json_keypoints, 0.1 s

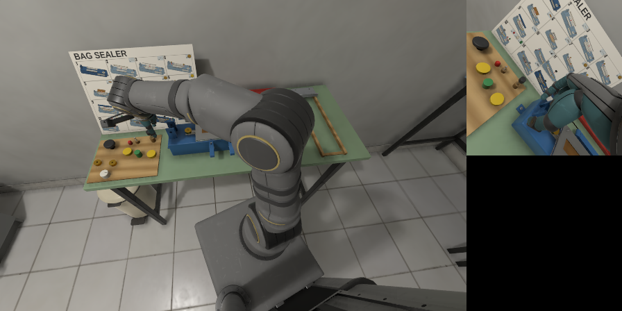R 463 195 931, -8 2 -100, 99 -15 -8, 24, tips 13 13 104, 13 64 105, 5 37 61. Base. Head -25 57. Camera 3 129 1374, 49 -23 -84, -42 -91 0
{"arm": {"points": [472.6, 192.5, 1050.1, 441.2, 197.9, 932.3, 484.9, 191.4, 928.7], "thumb": [13.2, 13.3, 104.5], "index": [13.3, 63.9, 105.1], "middle": [5.1, 36.6, 61.5]}, "base": [0.0, 0.0, 0.000], "head": [-0.436, 0.996]}

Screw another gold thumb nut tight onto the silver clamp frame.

{"arm": {"points": [480.7, 251.5, 1025.0, 451.1, 255.9, 906.4, 497.8, 250.1, 903.9], "thumb": [12.8, 11.4, 104.6], "index": [13.2, 66.9, 105.2], "middle": [5.2, 36.6, 62.4]}}
